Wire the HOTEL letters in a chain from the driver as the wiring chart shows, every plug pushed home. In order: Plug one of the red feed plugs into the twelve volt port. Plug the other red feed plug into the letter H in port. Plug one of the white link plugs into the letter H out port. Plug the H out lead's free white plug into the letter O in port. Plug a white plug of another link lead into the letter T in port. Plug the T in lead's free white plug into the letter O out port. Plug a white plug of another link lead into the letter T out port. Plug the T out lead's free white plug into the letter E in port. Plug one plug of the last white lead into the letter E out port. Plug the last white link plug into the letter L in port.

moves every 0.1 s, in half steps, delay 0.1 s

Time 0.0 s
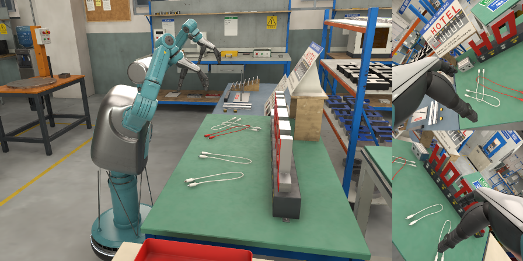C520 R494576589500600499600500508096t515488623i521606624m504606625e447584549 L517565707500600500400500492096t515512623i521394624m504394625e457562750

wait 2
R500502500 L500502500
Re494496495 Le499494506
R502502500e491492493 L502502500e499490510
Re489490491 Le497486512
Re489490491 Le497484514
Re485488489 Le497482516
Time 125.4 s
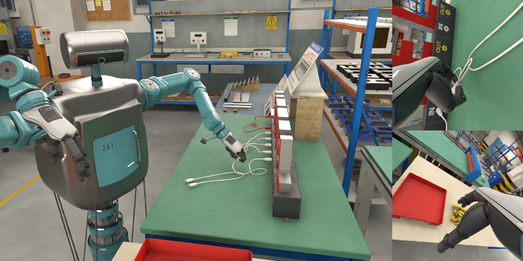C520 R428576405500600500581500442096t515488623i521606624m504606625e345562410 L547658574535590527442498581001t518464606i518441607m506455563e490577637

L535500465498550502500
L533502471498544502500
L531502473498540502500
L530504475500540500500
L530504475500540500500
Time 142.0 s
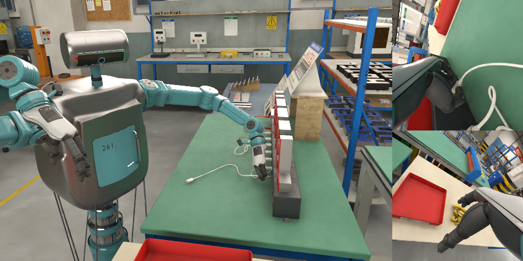C520 R428576405500600500581500442096t515488623i521606624m504606625e345562411 L567660536535593492523500597001t518464606i519441607m506455562e511592611

L510500497
L510500497
L510500499
Lt501492497i501510494
Lt501490496i501512493
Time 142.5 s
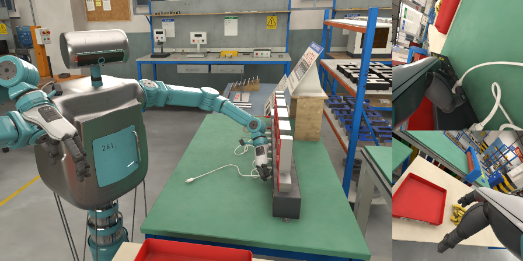C520 R428576405500600500581500442096t515488623i521606624m504606625e345562411 L569660536534594492523500597002t518464606i519441607m506455562e512593609

Lt501488494i502513491
Lt502486493i504515490
Lt502484492i504517489
Lt502482490i504518487
L508500503
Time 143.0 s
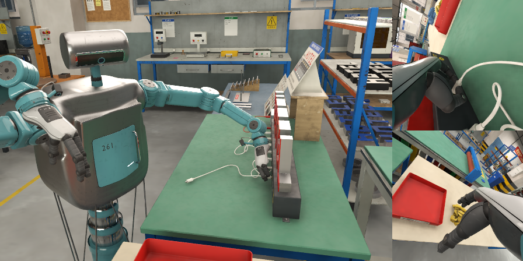C520 R428576405500600500581500442096t515488623i521606624m504606625e345562411 L569660535534594492523500597001t518464606i518441607m506455562e512593609

hold
L510500503
L514500501
L516498501
L516496501
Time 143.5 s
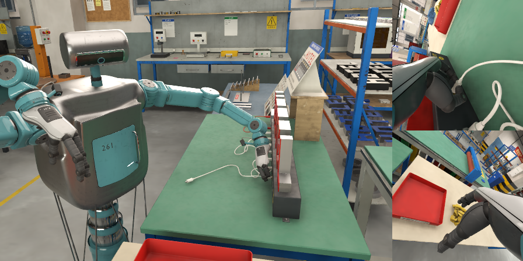C520 R428576405500600500581500442096t515488623i521606624m504606625e345562411 L569661535534594492523500597001t519463605i519441607m506455562e512594608

L518496502
L520496502
L520496500t501484492
L518498502
hold
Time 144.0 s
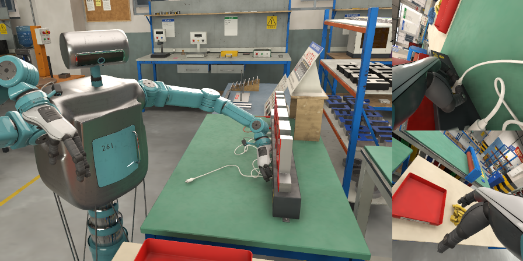C520 R428576405500600500581500442096t515488623i521606624m504606625e345562411 L571661535534594492524500597001t519463605i519441607m506455562e512594607

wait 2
L508498501500498500500t500488494i502515491
L504500500t500496498i501506497
L502500500t500501500i499500500
Lt500501500i499499500
Lt500501500i499498500
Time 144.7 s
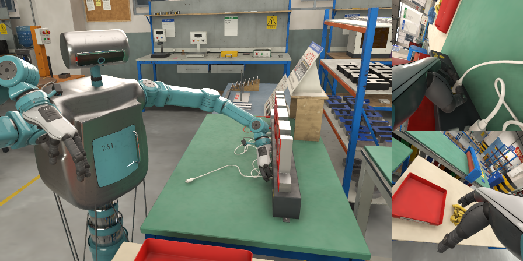C520 R428576405500600500581500442096t515488623i521606624m504606625e345562411 L571660535534594492523500597002t519465605i519441607m506455562e512594607

Lt500502501i500498500
Lt500504501i500496500
Lt500505501
Lt500503501m500500501
Lt499502500i499499500m500501505
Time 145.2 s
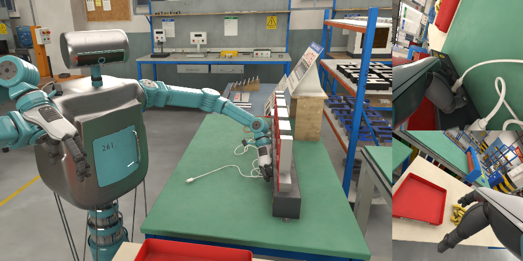C520 R428576405500600500581500442096t515488623i521606624m504606625e345562411 L571661535534594492523500597009t519469606i519436607m506455562e512594607

L492494501500504500500m500502507
L478482504500510498500m500502507
L461474507500524498500t499501500m500501507
L449472509498540498500e492482525
L441478511498552498500
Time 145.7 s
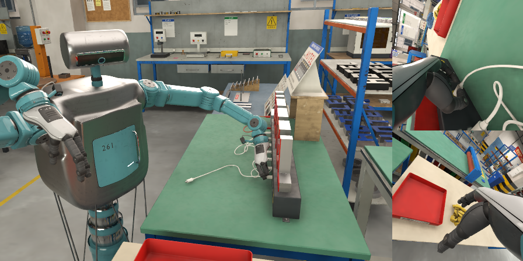C520 R428576405500600500581500442096t515488623i521606624m504606625e345562411 L567657536534593489531500595010t518471606i518435607m506457571e511593610

L439482511498556496500
L437486510496556496500
L437488510496556498500
L437490510498556500500
L435492508498556500500m500500501
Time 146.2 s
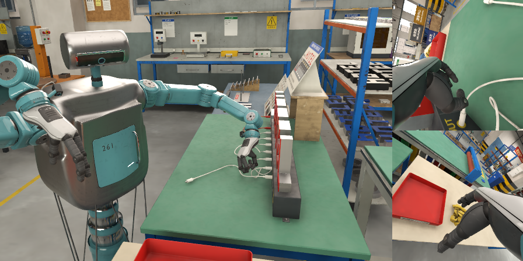C520 R428576405500600500581500442096t515488623i521606624m504606625e345562410 L551653538528592472572500570011t517471606i518435607m506457574e509590615

L435494508496556498500
L435496510496556498500
L435498510496554500500
L435500510496554502500e505496494
L437500508496556502500
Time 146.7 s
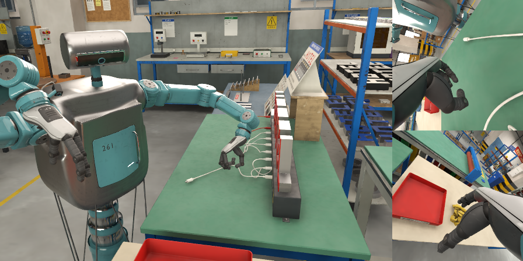C520 R428576405500600500581500442096t515488623i521606624m504606625e345562410 L533651540512590458596499527010t517471606i518435607m506457574e508591615

L437500510496556500500
L435502510496556500500
L435502508496556502500
L435502508498556502500
L437504510498554502500
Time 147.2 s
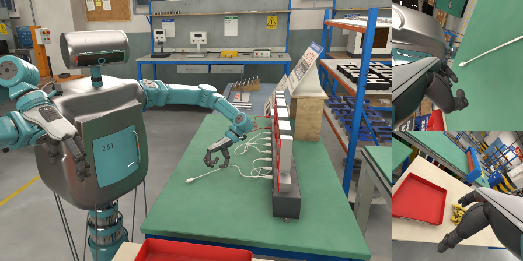C520 R428576405500600500581500442096t515488623i521606624m504606625e345562410 L515651542489588454597499476010t517471606i518435607m506457574e510591613

L437506510496554504500
L435508508496556504500
L439508509498554504500
L443510507498548504500e510508475
L451512508500538502500
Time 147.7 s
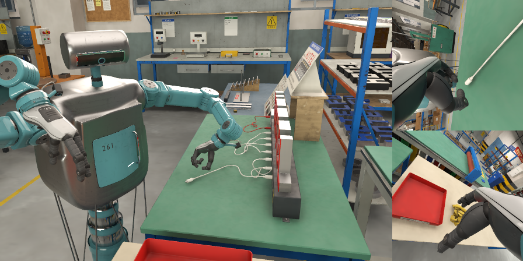C520 R428576405500600500581500442096t515488623i521606624m504606625e345562410 L498653545466586462574500433010t517471606i518435607m506457574e511595609

L459516506500522500500
L472516503500510502500
L486508503
hold
L500500500500500500500
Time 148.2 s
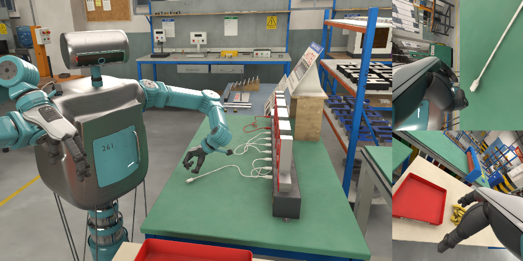C520 R428576405500600500581500442096t515488623i521606624m504606625e345562410 L488656546458586469559500420010t517471606i518435607m506457574e512596606

hold
L500502500
L502518500
L502534498
L502544498
L500544498
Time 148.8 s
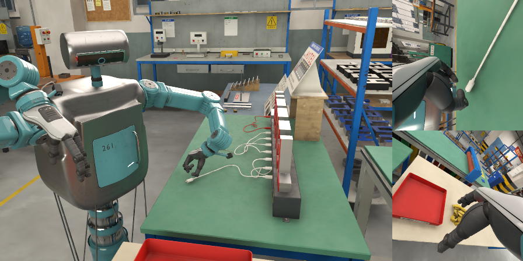C520 R428576405500600500581500442096t515488623i521606624m504606625e345562410 L488661546458586469559500420010t517471606i518435607m506457574e512598605

L500538500500498498500
L500528500
L500522500
L500516500
L500510500
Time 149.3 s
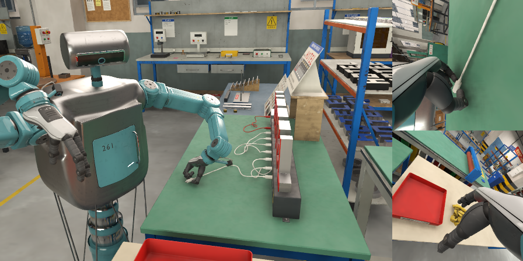C520 R428576405500600500581500442096t515488623i521606624m504606625e345562410 L488668546459586469560500420010t517471606i518435607m506457574e511602604

Lt500495500i500504501
hold
Lt501496501
Li500504502
hold
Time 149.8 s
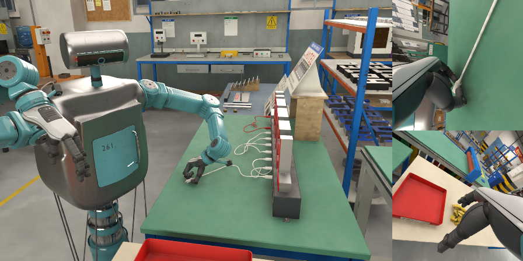C520 R428576405500600500581500442096t515488623i521606624m504606625e345562410 L488669546459586469560500420005t517467606i518437606m507457574e511602604

Lt501499500i500504501
Lt501498500i500504501
L502510498t501497500i500499501
Lt501495497i501505498m500500499
Lt502488493i502512494m500500497
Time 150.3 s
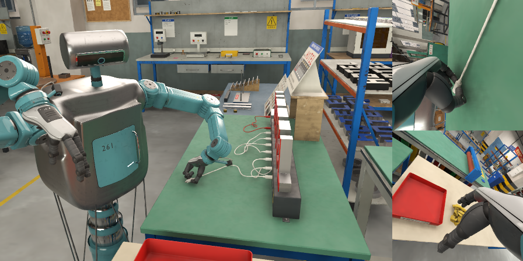C520 R428576405500600500581500442096t515488623i521606624m504606625e345562410 L488668546459586469560500420002t517465606i518439607m507457574e511602604

Lt503483490i504518490
Lt503484491m500500497
Lm500500497
Lm500500497
Lm500500497
Lm500500497
hold
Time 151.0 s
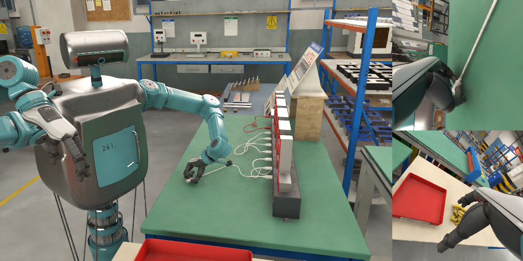C520 R428576405500600500581500442096t515488623i521606624m504606625e345562410 L488669546459586469560500420001t517464605i518440606m507457568e511602604

L504506498m500500497
L513494493500494500500
L525480488500484500500
L536470481500468500500t501485491i503515491m500499498
L544468478500454498500t500489494i502512494m500499498
L550474474502446498500t500493496i502508496m500499498
